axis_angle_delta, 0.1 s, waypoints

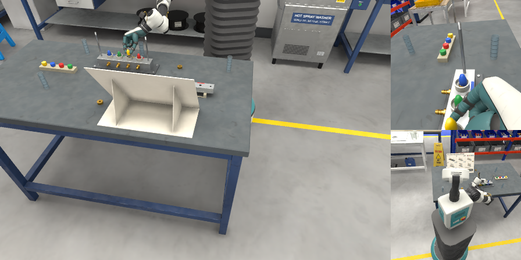R 395 -678 946, 61 -30 -73, -47 -88 -3, 6, tips 16 32 124, 16 60 126, 7 45 63, -10 43 56, -22 41 51. Base. Camera 1728 -549 1663, -69 12 -71, 17 99 1

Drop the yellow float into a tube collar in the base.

position: -0.1 0.0 -0.2; rotation: 0.35 0.76 0.54 0.1; gripper: 0.0; thumb: 0.1 1.1 -0.3; index: 0.2 -1.2 -0.4; ring: 0.0 0.0 0.0; little: 0.1 -0.1 0.1
base: 0.0 0.0 0.0
